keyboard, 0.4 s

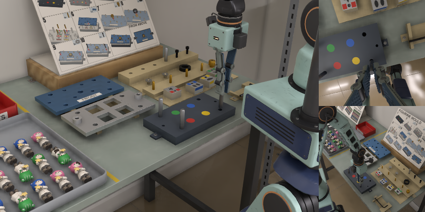R 187 536 1104, 0 100 0, 73 0 68, 10. Base. Camera 1436, 1 48 88, 100 -2 0

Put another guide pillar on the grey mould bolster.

> f18 x10
